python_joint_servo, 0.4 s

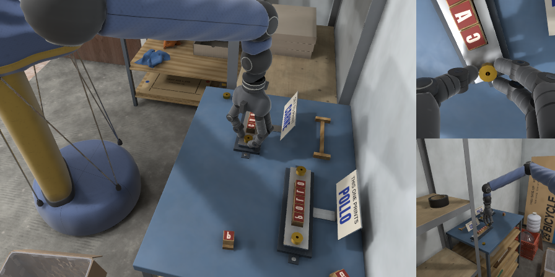R joints 14 100 -32 108 -70 4 170, 482 -749 49, -1 1 -100, 41 -91 -1, 21, tips 0 -22 176, 15 21 177, -15 22 178. Torso joints 681. Base. Camera 34 -1345 761, 33 63 -70, 88 -47 -1
arm.servo_j([0.243, 1.753, -0.556, 1.882, -1.227, 0.076, 2.970])
arm.gripper.move(0.021)
arm.move_thumb(0.000, -0.022, 0.176)
arm.move_index(0.015, 0.021, 0.177)
arm.move_middle(-0.015, 0.022, 0.178)
torso.move(0.681)
base.move(0.000, 0.000, 0.000)

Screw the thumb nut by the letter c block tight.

arm.servo_j([0.172, 1.789, -0.499, 1.888, -1.207, 0.105, 2.382])
arm.move_thumb(0.000, -0.022, 0.175)
arm.move_index(0.015, 0.022, 0.177)
arm.move_middle(-0.015, 0.022, 0.177)
